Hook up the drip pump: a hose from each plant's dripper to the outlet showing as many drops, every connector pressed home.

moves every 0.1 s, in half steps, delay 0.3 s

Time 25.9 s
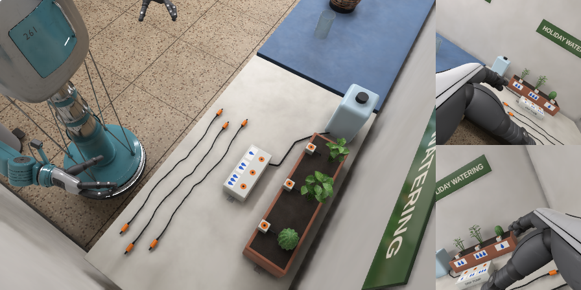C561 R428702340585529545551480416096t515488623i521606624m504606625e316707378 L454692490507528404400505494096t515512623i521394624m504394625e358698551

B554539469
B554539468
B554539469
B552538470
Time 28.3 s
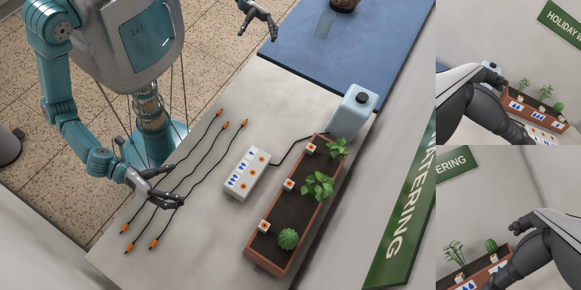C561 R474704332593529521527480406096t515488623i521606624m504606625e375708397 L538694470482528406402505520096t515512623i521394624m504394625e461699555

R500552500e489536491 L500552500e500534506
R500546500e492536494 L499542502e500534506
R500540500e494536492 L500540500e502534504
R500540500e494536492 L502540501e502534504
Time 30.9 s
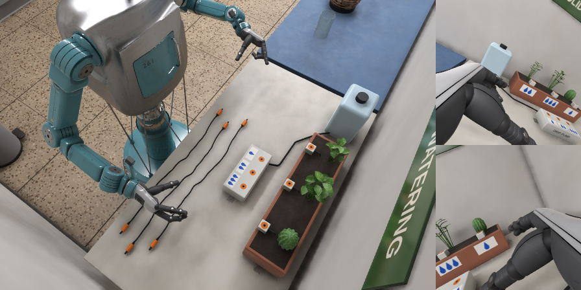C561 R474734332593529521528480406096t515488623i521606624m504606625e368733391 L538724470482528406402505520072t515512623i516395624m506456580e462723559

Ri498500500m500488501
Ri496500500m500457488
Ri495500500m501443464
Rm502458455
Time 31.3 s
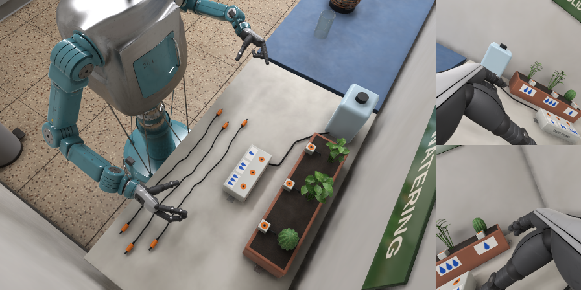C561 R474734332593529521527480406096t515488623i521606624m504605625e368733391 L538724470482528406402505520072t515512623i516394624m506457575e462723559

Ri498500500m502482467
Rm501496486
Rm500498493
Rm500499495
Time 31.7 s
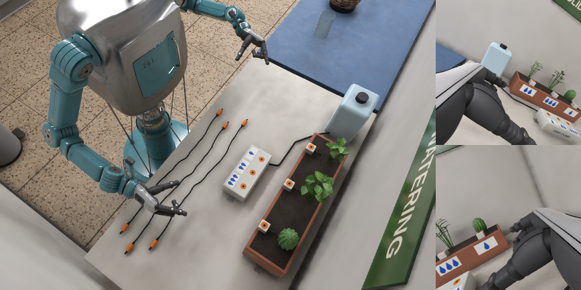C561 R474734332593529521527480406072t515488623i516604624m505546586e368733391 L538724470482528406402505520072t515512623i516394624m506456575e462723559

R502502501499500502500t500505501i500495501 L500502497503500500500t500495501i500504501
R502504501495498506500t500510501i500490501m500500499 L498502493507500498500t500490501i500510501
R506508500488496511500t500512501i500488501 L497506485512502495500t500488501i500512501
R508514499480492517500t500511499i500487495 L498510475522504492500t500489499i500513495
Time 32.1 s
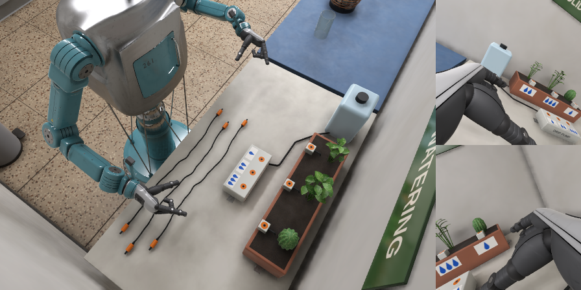C561 R474734332593529521528480406071t515488623i516605624m506543575e368733391 L538724470482528406402505520071t515512623i516395624m506456575e462723559

R511518499478490523500t500511494i500487488 L496514468530506489500t500489493i500513488
R510520498475490526500t500512486i500487483 L496514465533506486500t500488486i500513483
R508522494474490528500t501511484i501490488 L495516462533506486500t501489484i501510488
R505522491471492528500t500509488i501490494 L495516462534506487500t501491489i501510495
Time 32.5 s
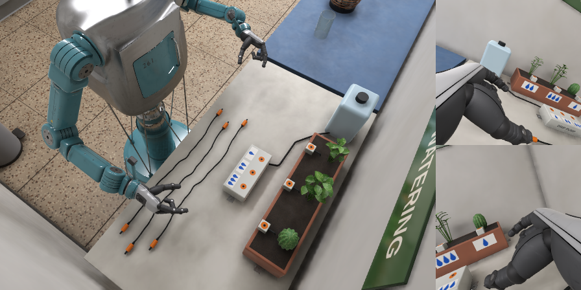C561 R476736332589540521534473410047t515503624i516587622m506543574e368732387 L537726467482540410403506523048t515497624i516412622m506456575e468723559

R503520487471492528500t501511494i501491499 L495516462534504487500t501488495i501510499
R500520484474492528500t501510498i501495500 L495516462534504487500t501490498i501505499
R498520480474494531500t500504500i500496500 L495516462534506487500t500496499i500504499
R497518479474494531500i500498500 L495516462534506487500i500502500
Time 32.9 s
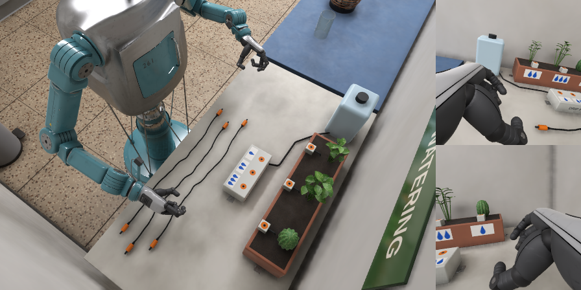C561 R477742331578561517545464418026t516517607i517572608m506543574e369730382 L536730459483562424405510529026t517483608i517427608m506456575e477728554

R494516476474496531500t500499500 L495518462534506487500
R489514473474496531500t501503500 L494518461534506487500t500498500
R489514470474496531500t500501499i500498499 L495518459534506487500t500499500i500502500
R486510467474498531500t500506498i501493497m500500497 L495518459533506486500t500494498i501507497m500500498
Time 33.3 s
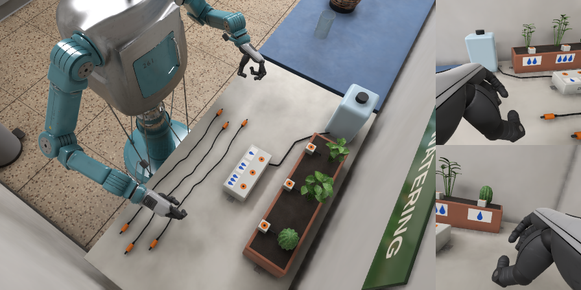C561 R476746326562578507557461428017t516523607i517568608m506543574e371728377 L535734452488581442407511535017t517476606i517432608m506456575e488732544

R483508465474500531500t500500499i500499500m500501500 L494518461533506486500t500499500i500501500m500500499
R481504463476500532500t501505499i501496499m500500499 L494518461534506487500t501499501i500498501m500500501
R480502462477502533500t500499501i499503501m500500502 L494518461534506487500m500500501
R478500461477502533500m500500501 L492520459534506487500
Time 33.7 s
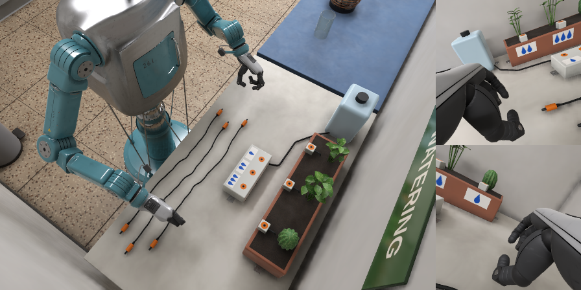C561 R472749319543590492567462437011t517527605i518564606m506543573e372726372 L535739444495593464409511541011t517473605i518437606m506456573e499735530

R475496461479502532500t500498501 L492520459533504489500
R473492461480504533500 L492520459533506489500
R470490464482504534500 L494520461534506487500
R470490470486502535500 L494520461533506486500
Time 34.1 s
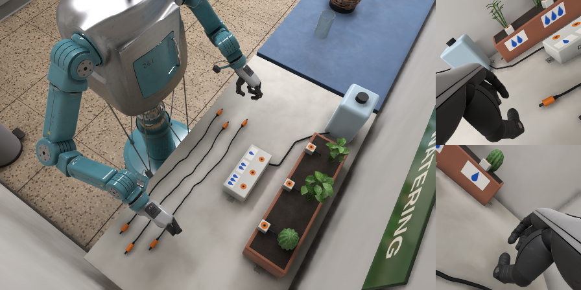C561 R467750310521595476575469442013t517527606i517566607m506544574e374722366 L534743437503599489412508547013t518473607i518433608m506456574e506735514

R469496481493500536500 L492520459532506487500
R469506497501498533500 L494520461530506489500
R472514508508496528500 L494518466527504489500
R480516512510496519500 L497512476519504493500
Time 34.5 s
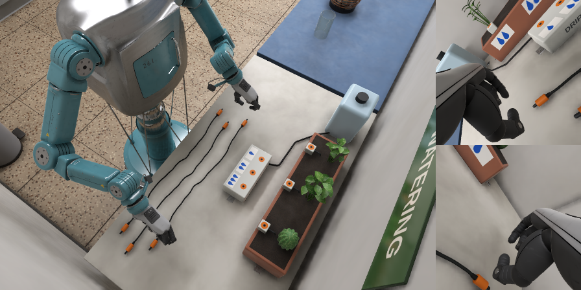C561 R460748303496593464580481443013t517527606i517567607m506544574e376718361 L533747429512598513415504552013t518473607i518433608m506456574e509733499

R488510508507498511500 L498506487511502496500
R495504506503498505500
L498502499
R500500500
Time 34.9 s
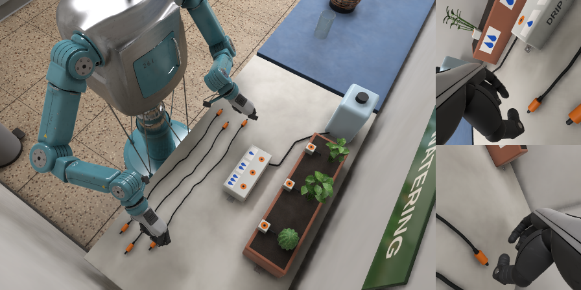C561 R454750304481593468583499445013t517527606i517567607m506544574e376715358 L532750424519594530416500555013t518473607i518433608m506456574e509731490

hold
R500502500
R501510498497502500500 L501510498503500497500
R501522498496502502500 L500522497505502497500
R500540497493500505500 L500540494510502495500
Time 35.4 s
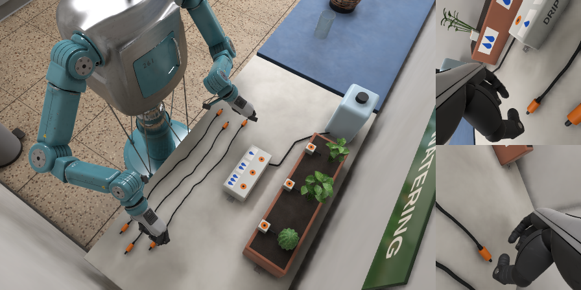C561 R453751305479593469584500446013t517527606i517567607m506544574e376715358 L532751424520593530416500555013t518473607i518433608m506456574e509731490

R498552496489500507500 L500552494511502493500e497502497
R498552496489500507500 L500552497509500492500
R500546497490500505500 L501544498508500494500
R500534500495500503500 L498534499505502497500
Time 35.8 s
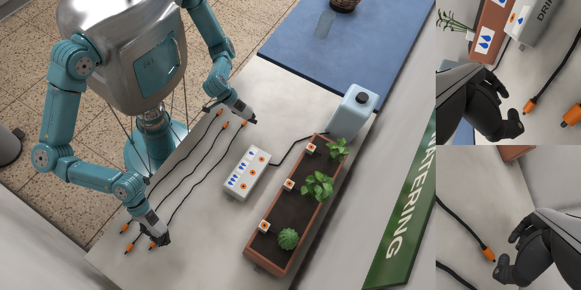C561 R453757304477591465584500445013t517527606i517567607m506544574e377718360 L532757423523591535417500555013t518473607i518433608m506456574e508732490

R500524500 L498522499
R500510500499500502500 L500512500501500498500
R500504500 L500504500
hold
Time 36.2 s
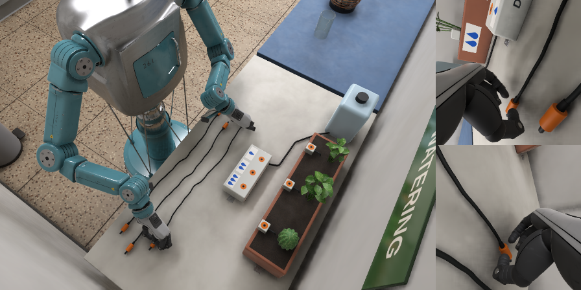C561 R453765303474588461583500445013t517527606i517567607m506544574e378721363 L532765423526588539417500556013t518473607i518433608m506456574e507733489

hold
Rt500502500i500498501 Lt500497500i500503500
Rt500505500i500496501 Lt500495500i500505500
Ri500495500 Li500505500
Ri501495500 Li501505500
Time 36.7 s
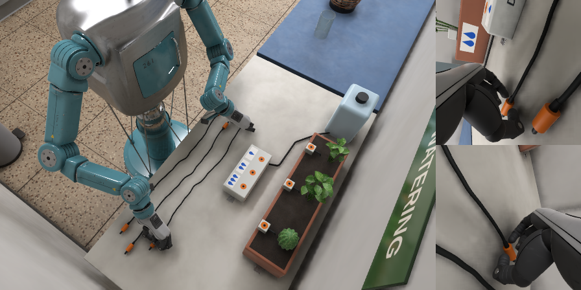C561 R453766303474588460583500445013t517527606i517566607m506544574e378721363 L532766423527588540417500556013t518473607i518433608m506456574e506733489

Rt501502500i501495500 Lt500498500i501505500
Rt500502500i500495500 Li501505500
Rt500502500i500495500 Lt500500499i500502499
Rt500501498i500497498 Lt501493495i501508495m500500498
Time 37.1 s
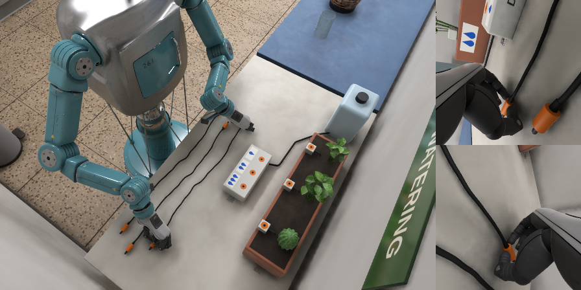C561 R453766303474588460583500445007t517531606i518562608m506544574e378721363 L532766423527588540417500556006t518468607i518439608m506457574e506733489

Rt501509494i502491494m500500497 Lt502486492i503513491m500500497
Rt502517490i503485489 Lt502483491i503516490m500500497
Rt502515493i503487492m500500497 Lt501487493i503513492m500500497
R500494500503500497500t501509496i501490495m500500497 L500494500495500503500t500490496i502511495m500500497
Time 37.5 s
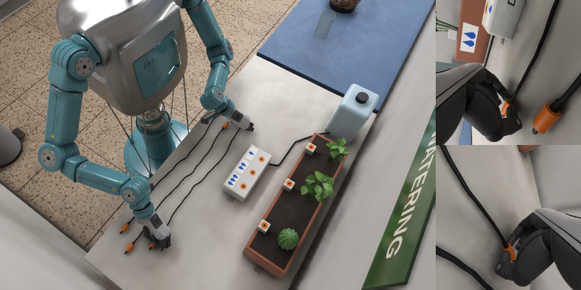C561 R453766303474588460583500445004t517532606i518558607m506544574e378721363 L532766423527588540417500556003t518467606i518442607m506457573e506733489

R500484500508500494500t501506498i501493497m500500497 L500484500490500505500t500492497i502509496m500500497
R503472500516500487500m500500497 L504470498484500510500m500500497
R509462502523502482500i501492496m500500497 L509460492476498513500i502510495m500500497
R520460507527504481500m500500497 L514458480470494514500
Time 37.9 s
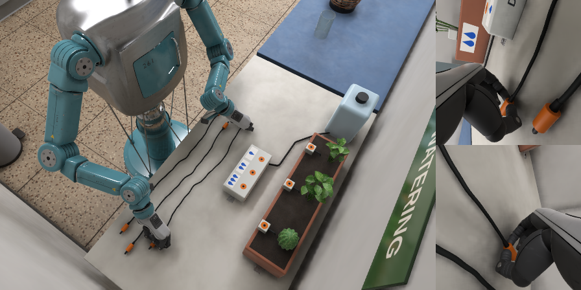C561 R453765303475589462583500445002t518534605i518558607m506544570e378720362 L532765423525589538417500556002t518466606i518442608m506456569e507733490

R532462511527504478500 L519458471467492514500i501510494m500500497
R539468512527504478500m500500497 L523460464467490511500
R542470515526506475500 L525462461465490510500
R544472516526506475500 L526464459465490510500m500499499
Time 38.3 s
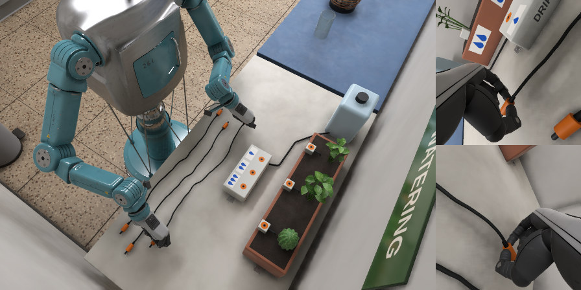C561 R456758305486596477582499443002t518534606i518558608m506544566e378718360 L534757419516596521415503553002t518466606i519442608m506456566e508733492

R545472517526506475500i502492495m500501499 L528464458465488510500e515488492
R545472517526506475500 L528464458465488510500e532480496
R544474516528506476500 L526464459467488508500e537476500
R544474516526506475500 L525464461467488508500e530480499
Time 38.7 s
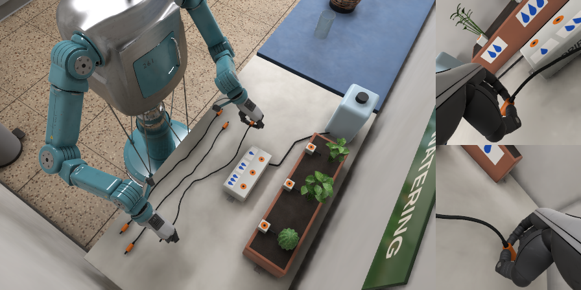C561 R466752309503600496580495440002t518534606i518558608m506544563e383719359 L539749410507600497411508545002t518466606i518442608m506456563e509731490

R545472517525506477500 L525464458465490510500e525480498
R549478523525506477500 L526466454465490510500e515486492
R555480528526506475500 L528466448465488510500e513486485
R561486539526506475500 L528468439465488510500t501491495i502511493e524476481
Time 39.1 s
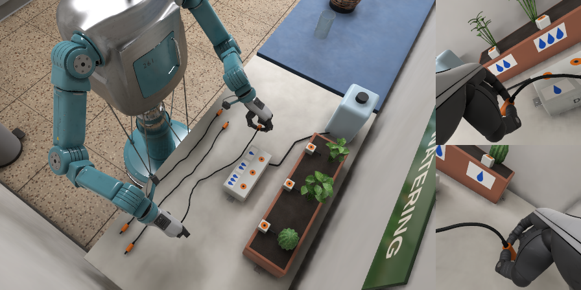C561 R476746313521597515576494435003t518534606i519558607m506545563e390720359 L544742400502596474407511535002t518466606i518442608m506455563e516727489

R568488547526506475500 L530468431465490510500e525470477
R573492553526506475500 L531468426465490510500t502489494i503513492e508476465
R574494555525506477500 L529470425465488510500t502487493i503514490e491486455
R574494555525506477500 L528470424465488510500t502485492i504516489e483488449
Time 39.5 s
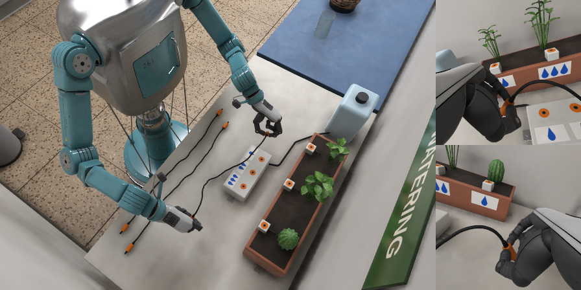C561 R489742321538587531572493431003t518534606i519558607m506545563e397725362 L550734388498587451404512524002t518466606i518442608m506455563e520722485

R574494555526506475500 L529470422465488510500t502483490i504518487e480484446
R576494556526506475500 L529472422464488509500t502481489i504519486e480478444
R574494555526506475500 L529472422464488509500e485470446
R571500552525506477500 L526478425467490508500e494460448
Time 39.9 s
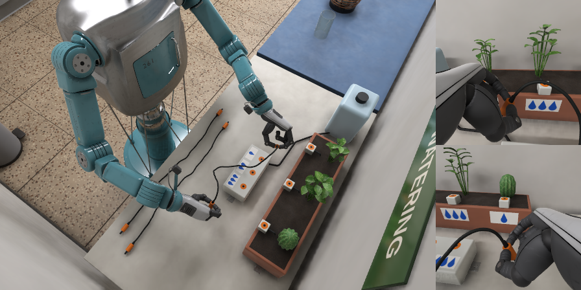C561 R505740333554572545568495427003t518534606i519558607m506545563e407730370 L556727371496572431401508514002t518466606i518442608m506455563e517718474

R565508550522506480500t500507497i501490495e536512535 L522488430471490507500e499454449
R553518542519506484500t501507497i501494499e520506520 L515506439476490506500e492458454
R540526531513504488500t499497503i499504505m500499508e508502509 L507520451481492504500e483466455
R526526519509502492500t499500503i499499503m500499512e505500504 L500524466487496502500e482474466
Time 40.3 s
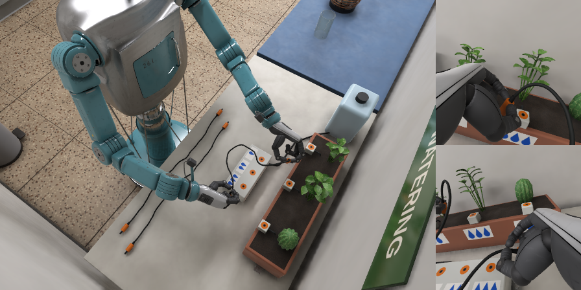C561 R519738343565554553564497424000t519538604i520552604m506545563e415732376 L561722356498555416400504505002t518466606i519443608m506455563e516712466

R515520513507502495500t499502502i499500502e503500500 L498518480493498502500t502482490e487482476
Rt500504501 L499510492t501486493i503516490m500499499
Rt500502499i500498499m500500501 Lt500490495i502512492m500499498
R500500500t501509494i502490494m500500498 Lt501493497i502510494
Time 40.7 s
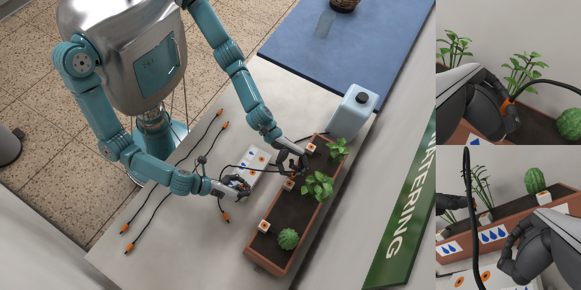C561 R529743351572541557562500422000t518538606i519552608m506543572e418733379 L563724345500542409400501500002t518466606i519443608m506455563e513704456

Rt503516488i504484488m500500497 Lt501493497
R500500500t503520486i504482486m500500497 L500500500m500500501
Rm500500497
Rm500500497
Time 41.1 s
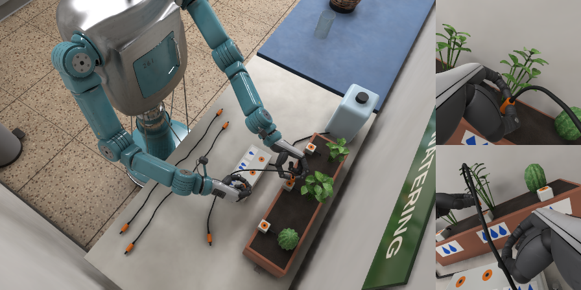C561 R530744351572540556562500421000t518541606i519551607m506543573e418733379 L563725344501541409400500499002t517466606i521442608m506454561e513703455

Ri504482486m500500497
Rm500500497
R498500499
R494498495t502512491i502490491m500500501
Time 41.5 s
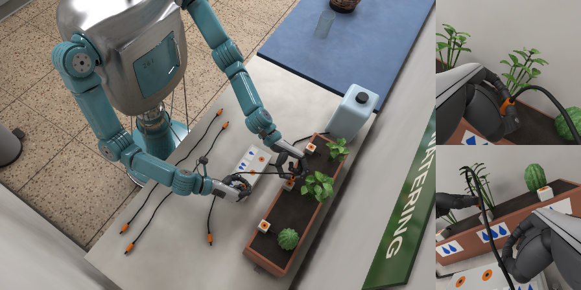C561 R530743351572540556562500421000t518541606i520550607m506543570e418733379 L563725344501541409400500499003t517466606i520442608m506454562e512703455

R485494487t501499498i500504498m500501503
R468486476499500502500t500487501i498515500m500500504
R454480464496500505500i498516502m500500506
R447476458489498509500t499488503i498511502
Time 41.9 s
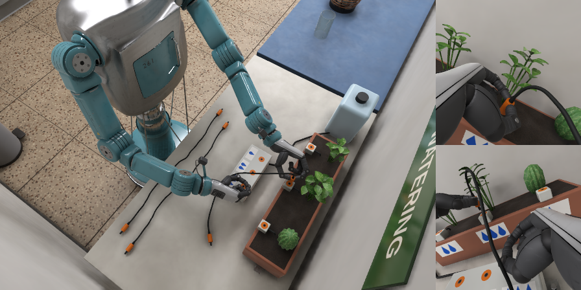C561 R528743350572540556562500421000t518541605i520551606m507544568e416733379 L563725344501541409400500499003t517466606i520442608m506454562e512703455

R448476456484496516500t499495500
R460484461477492518500
R472494468475490518500
R479502475472488518500
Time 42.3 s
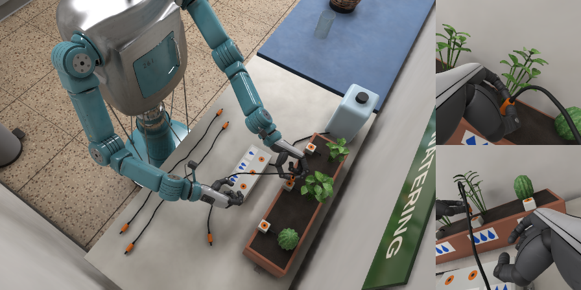C561 R518739342568549554562499422013t517527607i517567608m507544574e409731372 L563725344501541409400500499003t517466606i520442608m506454562e512703455

R484508479470486520500
R487508478468486520500 Lt503492497i501510493
R485508477468486520500
R485508477469486518500
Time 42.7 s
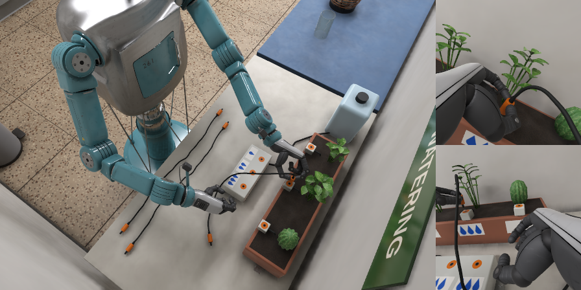C561 R512739336556568548569493428013t517527606i517567608m507544574e407726365 L563725344501541409400500499003t517466606i520442608m506454562e512703455

R486508480470486520500
R486510480470486520500
R487508478469486518500
R486510480469486518500
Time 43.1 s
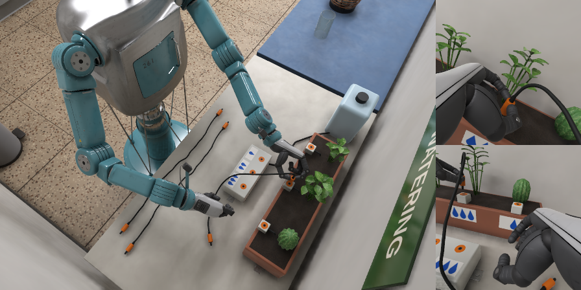C561 R509742330541584535578488438013t517527606i517567608m507544574e407722360 L563725344501541409400500499003t519467606i520443608m506454562e512703455

R486512480469486518500
R486514480470486520500
R486514480470486520500
R486516483469486518500
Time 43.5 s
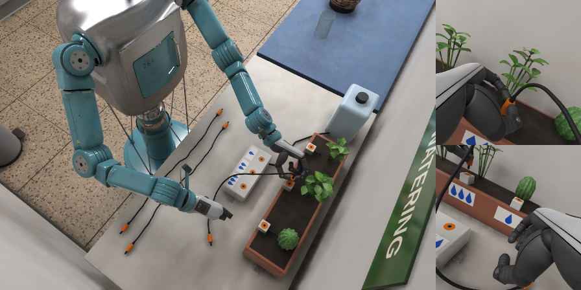C561 R505745326526595518585486450013t517527606i517567608m507544574e407718357 L563725344501541409400500499003t519467607i520443608m506454562e512703455

R487516481469486518500
R486514480469486518500
R486516480469488518500
R484518481469488518500
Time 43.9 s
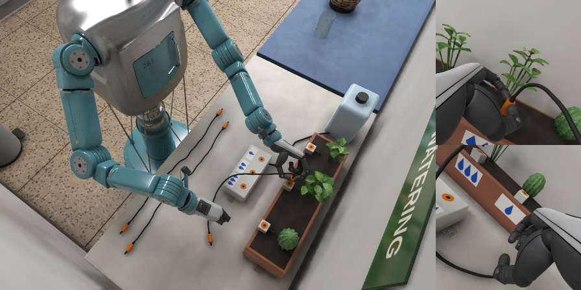C561 R502748321512599498592488462013t517527606i517567608m507544574e407715354 L563725344501541409400500499003t519467607i520443608m506454562e512703455

R484518481470486520500
R486516483470486520500
R487516484472488518500
R490512487478490513500
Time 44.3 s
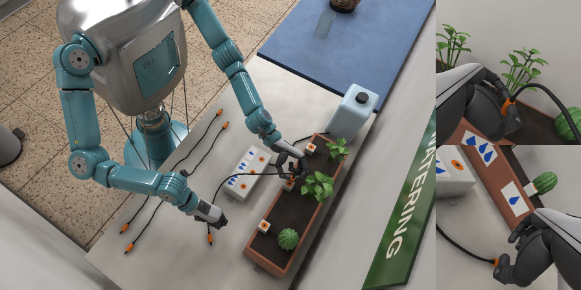C561 R498751316500597476596494473013t517527606i517567608m507544574e406714353 L563725344501541409400500499003t519467607i520443608m506454562e512703455

R492508491486494507500
R495504496495498503500
hold
hold
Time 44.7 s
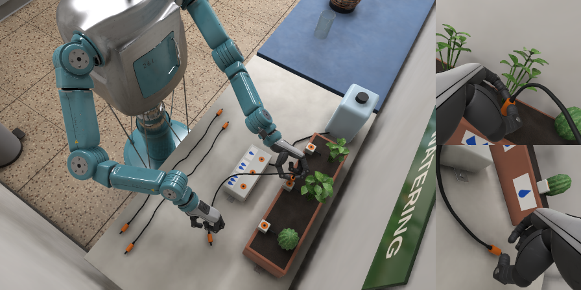C561 R495754312493592461598499480013t517527606i517567608m507544574e406714353 L563725344501541409400500499003t519467607i520443608m506454562e512703455

R500500500500500500500
hold
R501500498500496500500
R504500498500490500500
R507500495500482500500
R508500491500472500500
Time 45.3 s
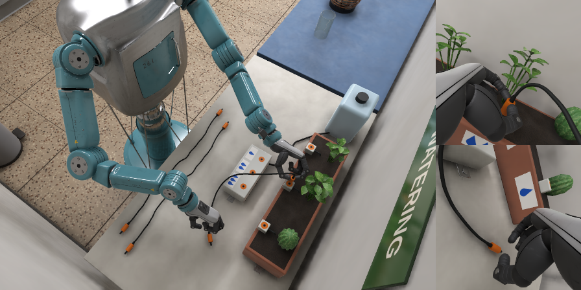C561 R495754312492591460598500481013t517527606i517567608m507544574e406714353 L563725344501541409400500499003t519467607i520443608m506454562e512703455

R510500488500466500500
R512500489500464500500
R511510491497468500500
R506524492491476498500
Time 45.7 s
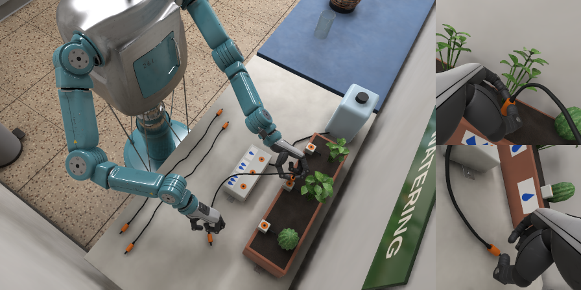C561 R497754310498591459600500497013t517527606i517567608m507544574e406711351 L563725344501541409400500499003t519467607i520443608m506454562e512703455

R503538497488486498500
R502548501488494498500
R502546501490498497500
R500532500494500498500
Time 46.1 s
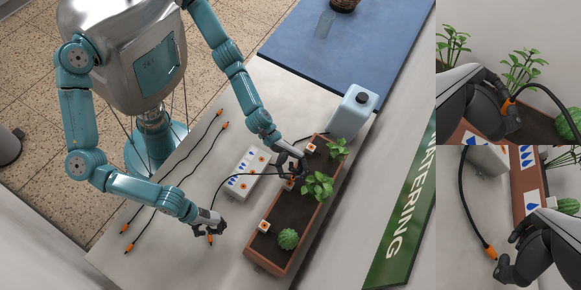C561 R499757309507590456599500517013t517527606i517567608m507544574e406711351 L563725344501541409400500499003t519467607i520443608m506454562e512703455

R498518499
R500508500497500500500
hold
hold
